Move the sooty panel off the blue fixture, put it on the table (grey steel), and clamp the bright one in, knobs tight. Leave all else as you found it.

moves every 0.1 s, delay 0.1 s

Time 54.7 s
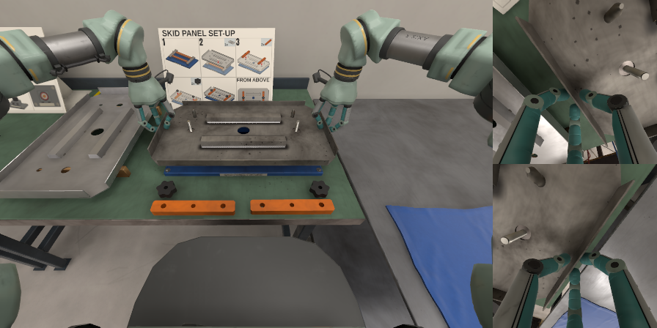C549 R563589371500600500600500501017t500484647i515508647m485508647e599529310 L431590370500600500600500500017t500516646i515492647m486492646e398529307 E500548

Rt500505500i495497500m504498500 Lt500496500i495503500m504503500
Rt500505500i495497500m504498500 Lt500496500i495503500m504503500
Rt500501500i495497500m504498500 Lt500495500i495503500m504503500
Ri497498500m504497500 Lt500501500i495503500m505502500
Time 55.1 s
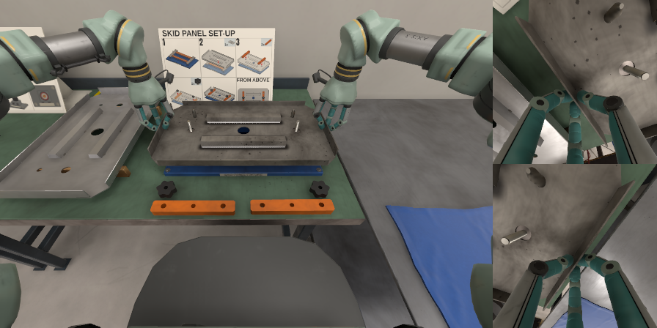C549 R563590371500600500600500501007t500489647i510506647m489506647e599529310 L432590370500600500600500500007t500512647i509495647m490495647e398529307 E500548

Rt500499499i500500499m505497500 Lt500501500i495503500m505503500
Rm505497500 Lt500493497i492505495m507504496
Rt500506497i493496496m506496496 Lt500482491i481512485m518511486
Rt500517492i480488488m517489487 L501499499t500474484i471517473m528516474
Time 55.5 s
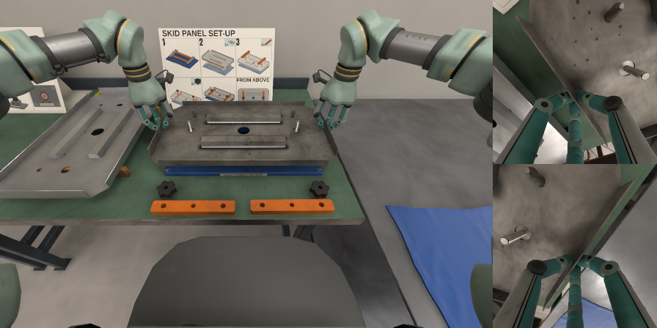C549 R563590371500600500600500501004t500488647i509505646m493505648e599529310 L431590370500600500600500500001t500511647i506496647m493496647e398529307 E500548

Rt500525485i470483476m527484475 Lt500473482i470518471m529517472
Rt500527482i469482472m530482471 Lt500473482i470518471m529517472
Lm529517473
Rm529483472
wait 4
R501497498
hold
hold
R501493498 L500494499
R501488498 L500489499
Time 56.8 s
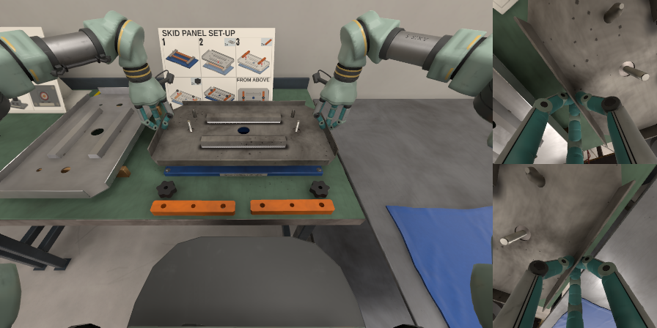C549 R563590371500600500600500501000t500491646i505503645m495503646e599529310 L432590370500600500600500500000t500509646i505497646m495497645e398530307 E500548

R500481498 L500482498
R500473498 L500474498
R500467497 L500467497
R501460497 L500463497
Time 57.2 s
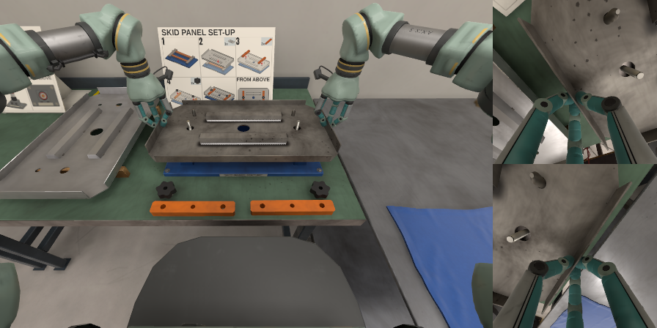C549 R563587371500600499600500501000t500491646i505503645m495503646e599527309 L432588370500600500600500500000t500509646i505497646m495497645e398528306 E500548

R501457497 L500456497
R500454498 L500454498
R500458498 L500457498
R500464498 L500464497
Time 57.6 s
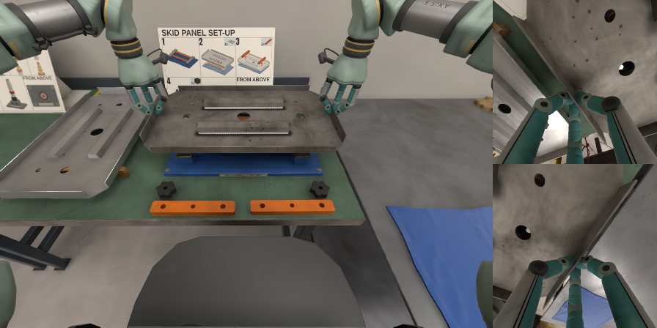C549 R563574371500600500600500501000t500491646i505503645m495503646e597521308 L432575370500600500600500500000t500509646i505497646m495497645e400522305 E500548

R500475497 L500475497
hold
hold
hold
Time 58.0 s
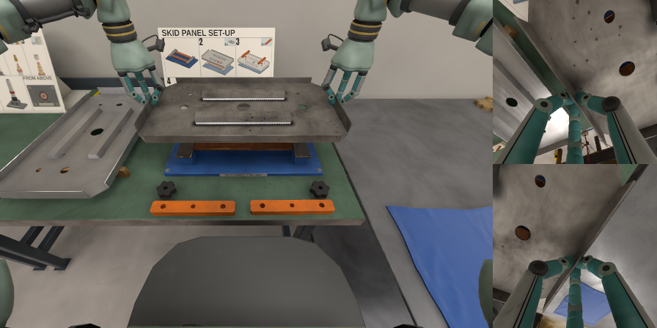C549 R563568371500600500600500501000t500491646i505503645m495503646e595517307 L432569370500600500600500500000t500509646i505497646m495497645e402517305 E500548

hold
B496500500
B483502500
B468504501
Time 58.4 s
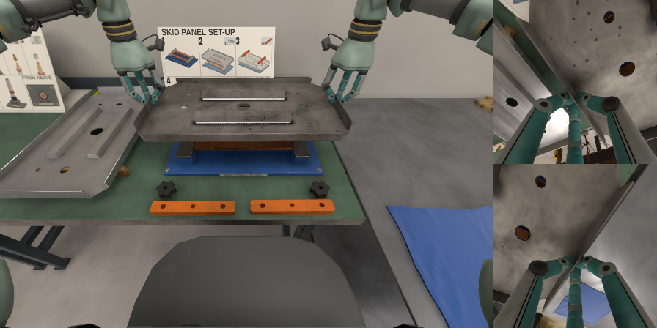C549 R563568371500600500600500501000t500491646i505503645m495503646e595516306 L432569370500600500600500500000t500509646i505497646m495497645e402517304 E500548

B456505501
B453505501
B459504500
B474503500
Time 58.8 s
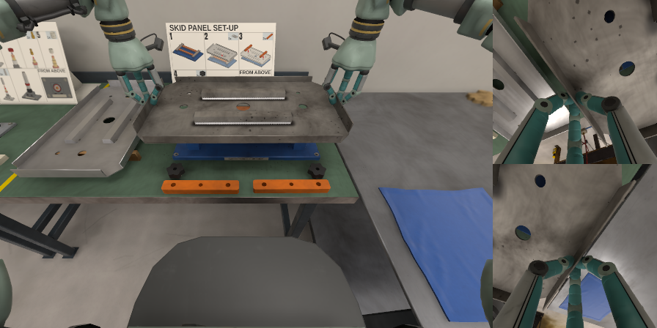C549 R563567370500600500600500501000t500491646i505503645m495503646e596516306 L432568369500600501600500500000t500509646i505497646m495497645e401516304 E500548

B488500500
B490494500
B480487501
B466480501
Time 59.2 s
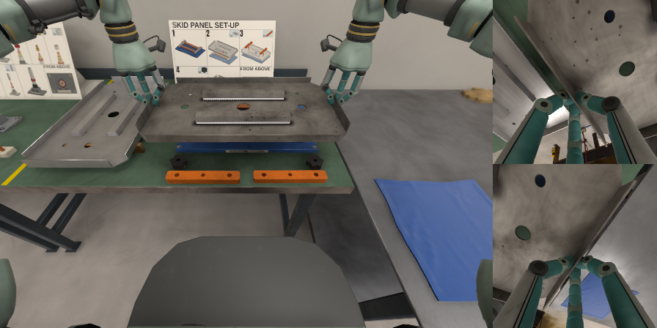C549 R563569372500600499600500501000t500491646i505503645m495503646e594517308 L432570371500600500600500500000t500509646i505497646m495497645e404518305 E500548

B454475501
B447472500
B446471500
B450472501
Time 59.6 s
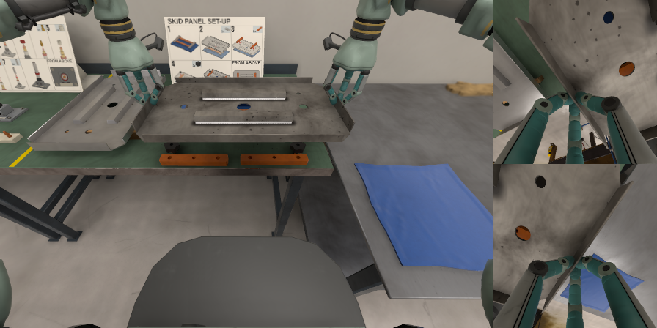C549 R563567370500600501600500501000t500491646i505503645m495503646e594516310 L432567369500600501600500500000t500509646i505497646m495497645e399516308 E500548

B457476501
B467482501
R498495500 B480489500
B491494500
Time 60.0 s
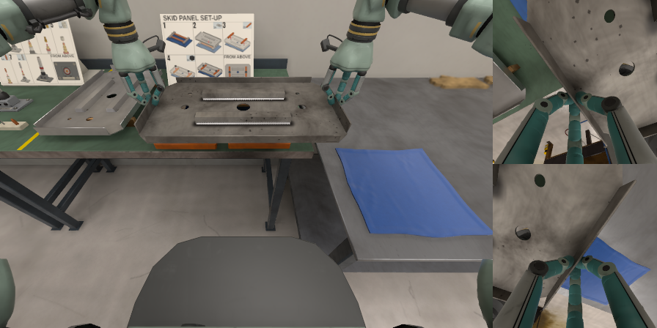C549 R562569372500600500600500501000t500491646i505503645m495503646e592517310 L431569371500600500600500500000t500509646i505497646m495497645e401517307 E500548

B493491500
B488480501
B481467501
B475457500
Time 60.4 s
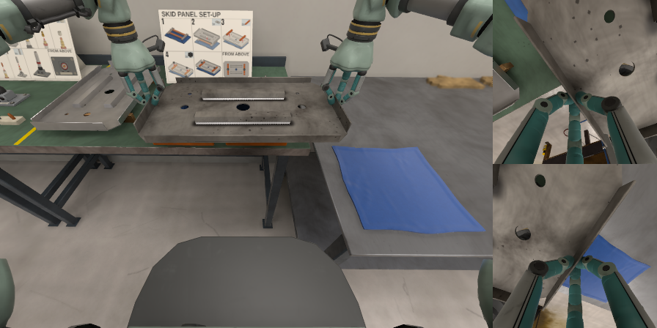C549 R563569370501600499600499501000t500490646i505503645m495503646e595516306 L432570370501600499600499501000t500509646i505497646m495496645e404517304 E500548

L509488491501500501500 B470450500
B468448500
L498497499 B470450501
L495499501 B474456501
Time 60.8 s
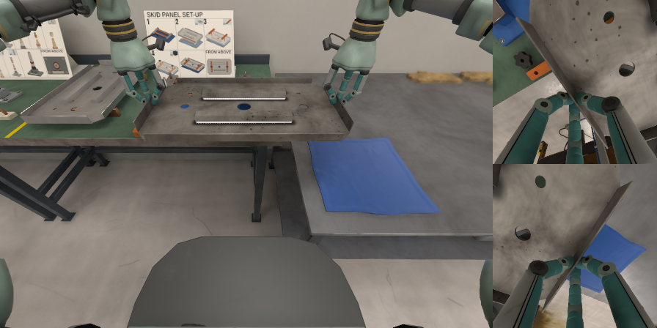C549 R563568371499600500600501501000t500491646i505503645m495503646e591516309 L432567370500600501600500500000t500509646i505497646m495497645e398517307 E500548

B479465501
B486476500
B494488500
B499495500
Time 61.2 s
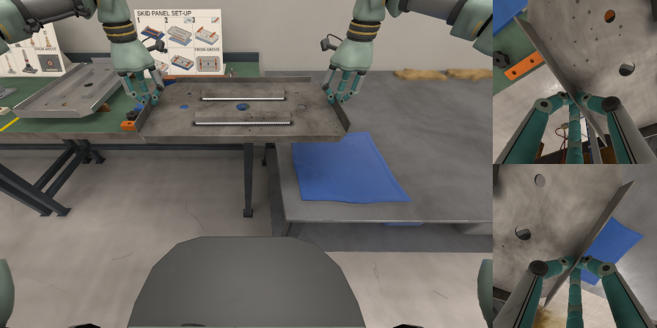C549 R562568371500600500600500501000t500491646i505503645m495503646e593517308 L431568370500600500600500501000t500509646i505497646m495497645e401517306 E500548

B500494500
B500488500
B499481500
B499475499
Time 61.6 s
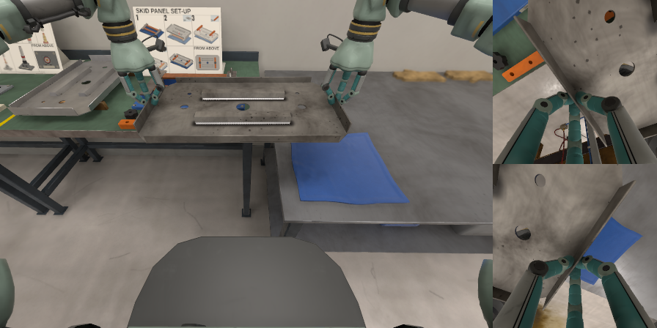C549 R563568371501600500600499501000t500491646i505503645m495503646e595516307 L432569370501600500600499501000t500509646i505497646m495496645e403517304 E500548

B499470499
B499465500
B499460500
B499455500
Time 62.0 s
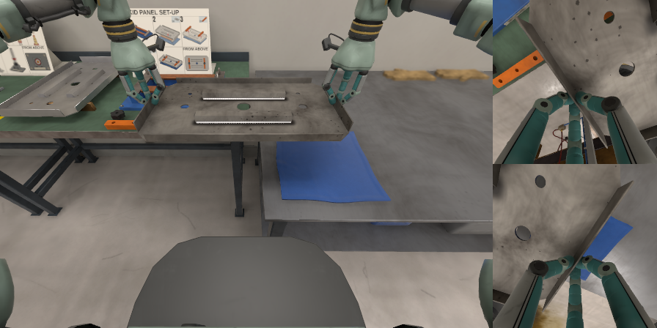C549 R563568371500600500600500501000t500491646i505503645m495503646e593516307 L432568370500600500600500501000t500509646i505497646m495497645e400517305 E500548

B498451499
B498446499
B498442499
B498438500
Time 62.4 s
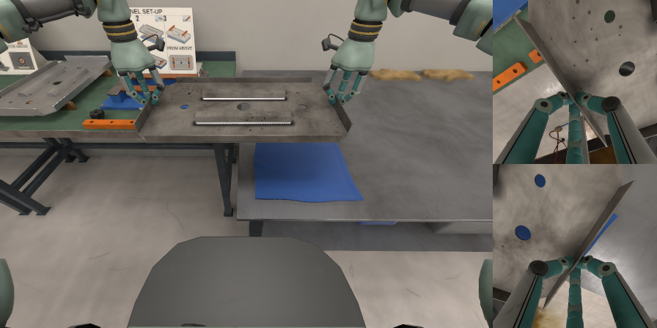C549 R563568371500600500600500501000t500491646i505503645m495503646e592516307 L432569370500600500600500501000t500509646i505497646m495497645e400517305 E500548

B498435499
B498433499
B498431499
B498428500
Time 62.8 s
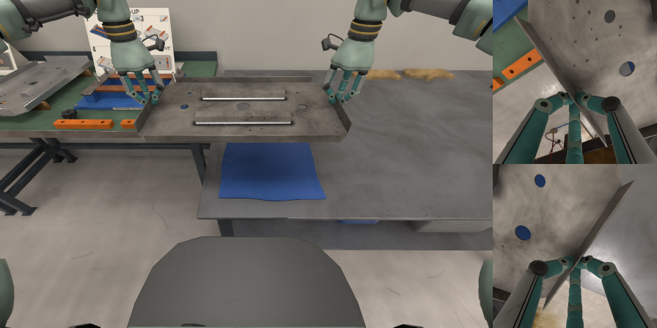C549 R563568371500600500600500501000t500491646i505503645m495503646e591516307 L432569370500600500600500501000t500509646i505497646m495497645e399517305 E500548

B498426499
B498425499
B498424499
B498423500
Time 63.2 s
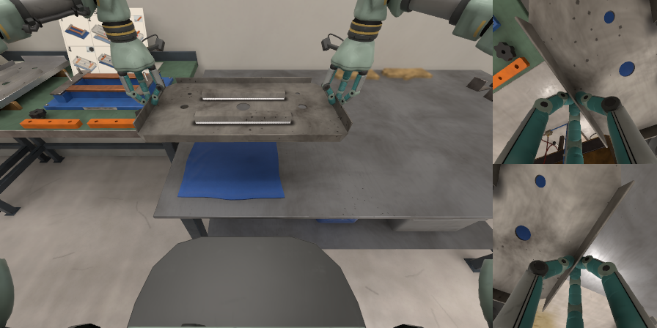C549 R563568371500600500600500501000t500491646i505503645m495503646e591516307 L432568370500600500600500501000t500509646i505497646m495497645e398517305 E500548

B497424499
B497425499
B498426499
B498427499
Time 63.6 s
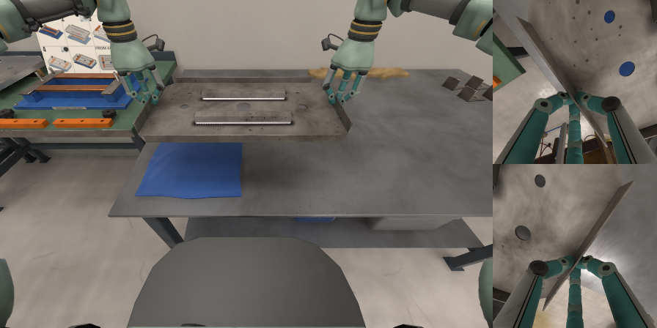C549 R563568371500600500600500501000t500491646i505503645m495503646e591516307 L432568370500600500600500501000t500509646i505497646m495497645e398517305 E500548

B498428499
B498431500
B498434500
B498437499
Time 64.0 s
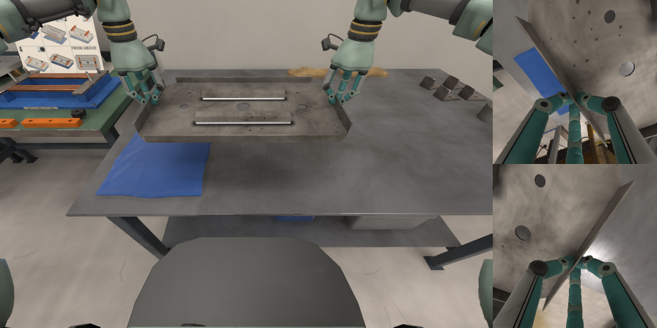C549 R562568371500600500600500501000t500491646i505503645m495503646e591516307 L432568370500600500600500501000t500509646i505497646m495497645e398517305 E500548

B498440499
B498444499
B498448500
B499452500
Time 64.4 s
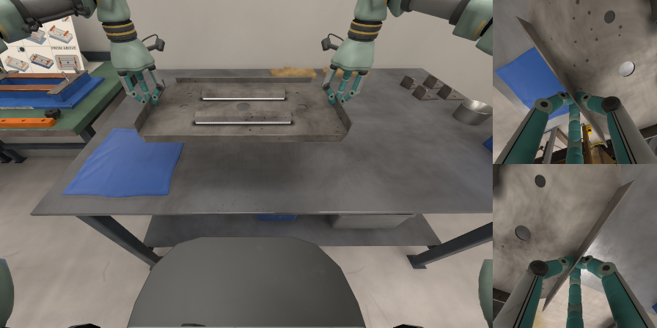C549 R562568371500600500600500501000t500491646i505503645m495503646e591516307 L432568370500600500600500501000t500509646i505497646m495497645e399517305 E500548

B499457500
B499462499
B499467499
B499472500
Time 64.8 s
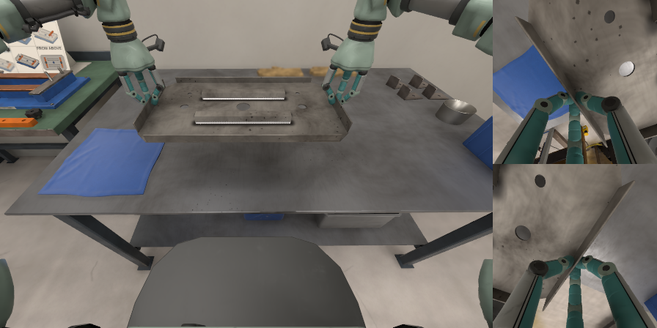C549 R562568371500600500600500501000t500491646i505503645m495503646e592516307 L432568370500600500600500501000t500509646i505497646m495497645e400517305 E500548

B499478500
B499484500
B500489500
hold
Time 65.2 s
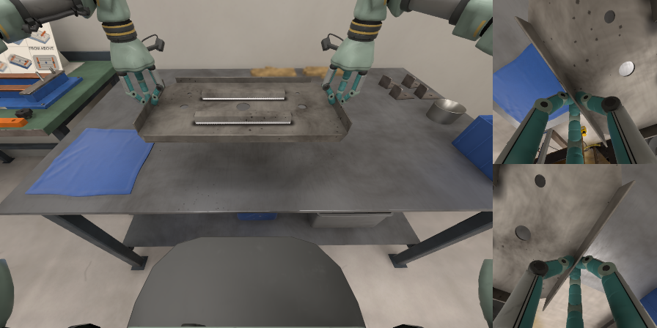C549 R562568371500600500600500501000t500491646i505503645m495503646e594516307 L431568370500600500600500501000t500509646i505497646m495497645e401517305 E500548

hold
hold
hold
hold
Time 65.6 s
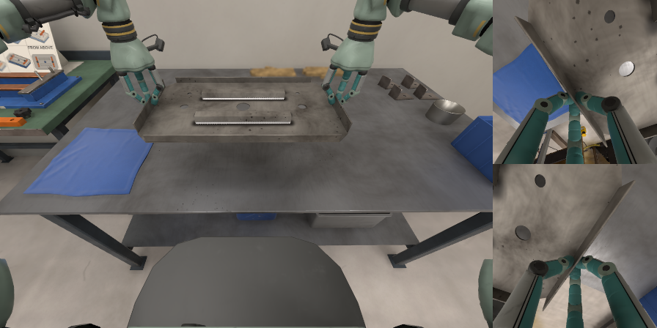C549 R563568371500600500600500501000t500491646i505503645m495503646e595516307 L432569370500600500600500501000t500509646i505497646m495497645e402517305 E500548

hold
hold
hold
hold
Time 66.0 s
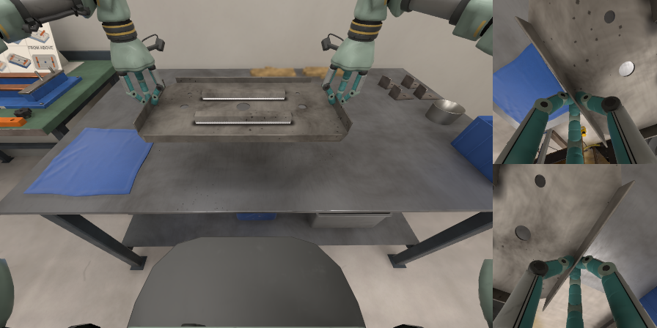C549 R563568371500600500600500501000t500491646i505503645m495503646e595516307 L432568370500600500600500501000t500509646i505497646m495497645e402517305 E500548

R500503497 L500503497
R500513497 L500513497
R500528497 L500528497
R500539498 L500539498
R500547498 L500547498
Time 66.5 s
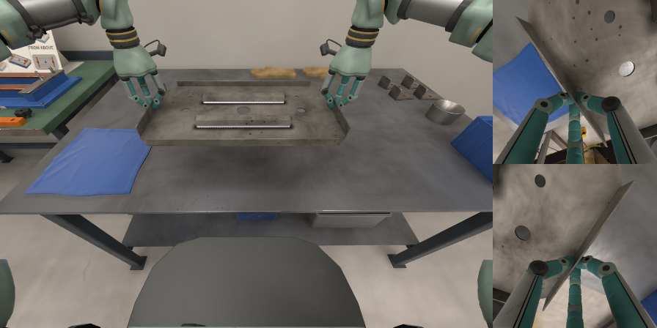C549 R563572371500600500600500501000t500491646i505503645m495503646e596519308 L432573370500600500600500501000t500509646i505497646m495497645e401519305 E500548

R500550498 L500550498
R500551497 L500550497
R500550497 L500550497
R500550497 L500550497
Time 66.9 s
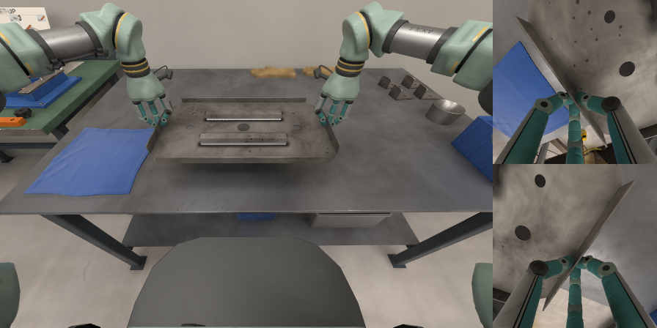C549 R563587371500600500600500501000t500491646i505503645m495503646e599528309 L432587370500600500600500501000t500509646i505497646m495497645e398529306 E500548

R500550497 L500550498
R500547498 L500546498
R500541498 L500541498
R501530498 L500530497
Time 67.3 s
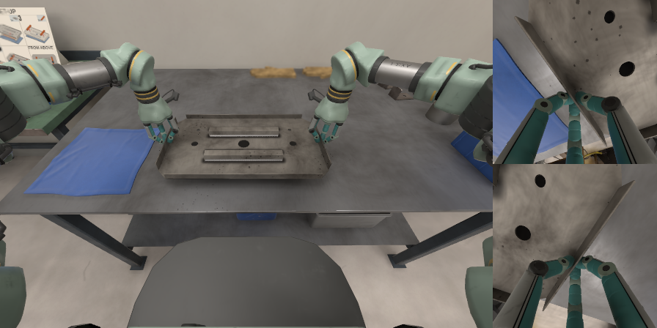C549 R563606371500600500600500501000t500491646i505503645m495503646e600538311 L432607370500600500600500501000t500509646i505497646m495496645e396539308 E500548

R500520497 L500521497
R500512497 L500512497
R500506497 L500506497
L500501498
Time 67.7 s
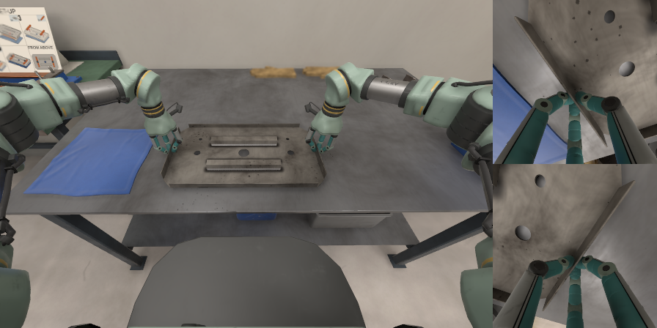C549 R563615371500600500600500501000t500491646i505503645m495503646e601544311 L432616370500600500600500501000t500509646i505497646m495496645e396544308 E500548

hold
hold
R500500499t500520488i477486481m523486481 L500501498t500480488i476514480m523514481
Rt500507497i491495495m509495495 Lt500493497i491505495m509505495
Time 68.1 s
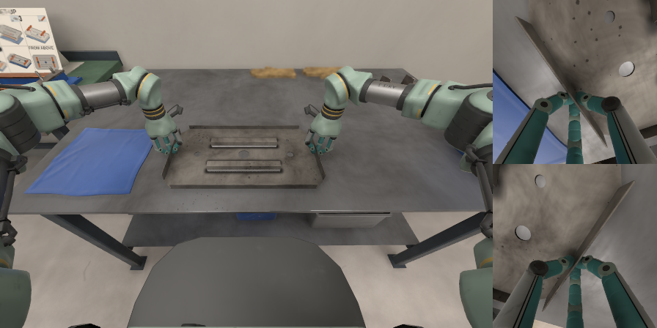C549 R563617371500600500600500501000t500491646i505503645m495503646e600545312 L432617370500600500600500501000t500509646i505497646m495496645e396545309 E500548

Rt500499500i501500500m499500500 Lt500501500i501500500m499500500
Rt500498500i502501500m498501500 Lt500502500i502499500m498499500
Rt500497499i503501499m498501499 L500502499t500503499i502499499m497499499
Rt500497499i503501499m497501499 Lt500504499i503499499m497499499
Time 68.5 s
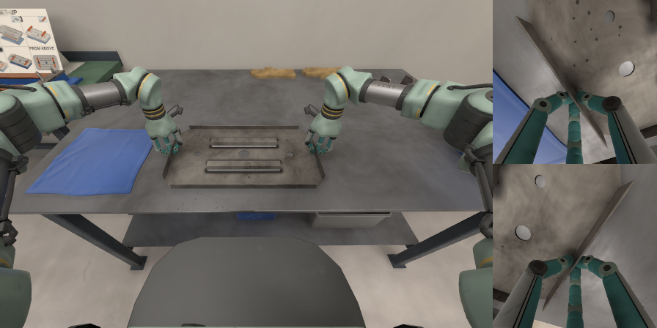C549 R563617372500600500600500501003t500488647i506505646m493505646e600545313 L432617371500600501600500501003t500511647i507495647m493495646e396545310 E500548

R500500498t500492500i509504500m491504500 Lt500509500i510495500m491496500
Rt500494500i511505501m490505500 Lt500506500i512495500m490495501
Ri508504502m492504501 Lt500503501i508496501m493497502
Ri503502501m497502501 Li503499501m497499501
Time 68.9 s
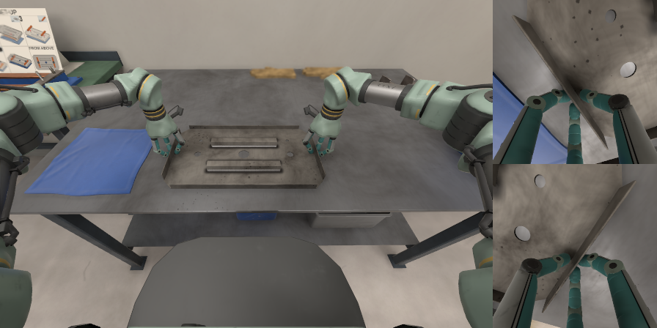C549 R562618371500600500600500501017t500482646i513508645m486508646e600545312 L432618370500600500600500501018t500519646i514492646m486492645e397546310 E500548

R500497499t500496501i504502501m496502501 L500497499t500504501i503498501m496498501
R500489499 L500489499t500504500m497498500
R500478499 L500478499
R499463499t500499500 L501463498
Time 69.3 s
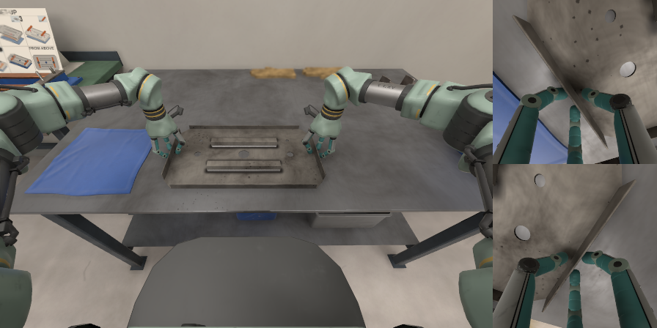C549 R563617371500600500600500501027t500478647i519511647m481511647e600545312 L432618370500600500600500501027t500522647i519489647m481489647e397545310 E500548

R495452498 L501451498
R482447498 L504447499
R466448499 L507447500
R450452500 L510451501
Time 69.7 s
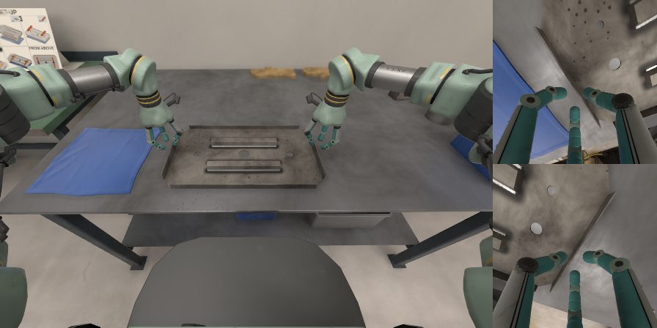C549 R561605371500600500600500501030t500477647i520511647m480511647e599538312 L432605370500600501600500501030t500523647i520488647m480489647e397538309 E500548

R440455500 L511454502
R434456500500501500500 L512456502500501500500
R432456500 L512456501
R431457500 L513456501
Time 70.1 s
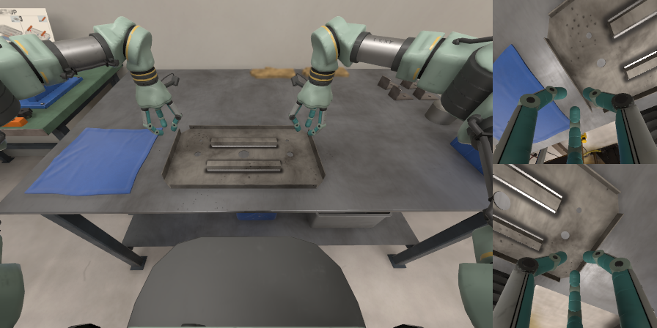C549 R545591372500600500600500501030t500477647i520511647m480511647e588529316 L435591371500600500600500500030t500523647i520488647m480489647e400530309 E500548

R432458500 L513457501
R441464499 L511463501
R453471499 L509470501
R471481499 L506481500
